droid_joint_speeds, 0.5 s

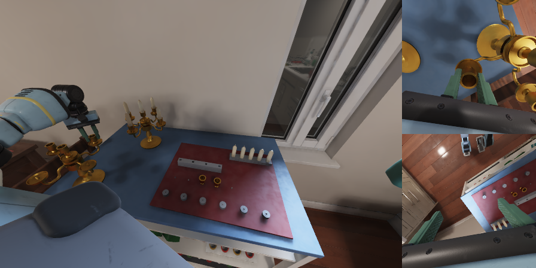R joints 139 34 -67 109 127 -115 88, 335 -147 479, 0 0 -100, 0 100 0, 110. L joints 43 87 -15 63 85 -96 37, 343 741 195, -3 -2 -100, -89 46 2, 30. Torso joints 448. Base. Head 30 36. Camera 165 44 587, 70 40 -59, 50 -87 0

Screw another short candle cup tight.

[0.00, 0.00, 0.00, 0.00, 0.00, 0.00, 0.00, 0.00, 0.03, -0.02, 0.00, -0.01, -0.03, -0.03, -1.95, 1.00, 0.000, 0.000, 0.000, 0.000, 0.00, 0.00]
